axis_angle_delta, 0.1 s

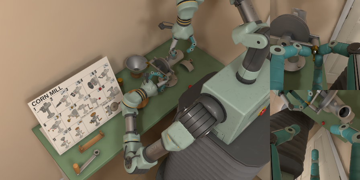R 370 -59 339, 0 0 -100, 13 -99 0, 68, tips 0 -42 146, 37 21 146, -36 21 147. L 391 -12 160, 0 -100 1, -72 1 70, 14, tips 0 16 130, 8 -12 132, -14 0 132. Base. Camera -194 713 1227, 46 -41 -79, -66 -75 0

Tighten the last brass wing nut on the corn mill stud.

right position: 0.0 0.0 0.0; rotation: -0.54 -0.84 0.05 0.1; gripper: 6.8; thumb: 0.0 0.0 0.0; index: 0.0 0.0 0.0; middle: 0.0 0.0 -0.1
left position: 0.0 2.8 -0.1; rotation: 0.26 0.96 -0.07 1.4; gripper: 2.3; thumb: 0.0 0.6 0.0; index: 0.6 -0.2 0.0; middle: -0.5 -0.6 0.0
base: 0.0 0.0 0.0
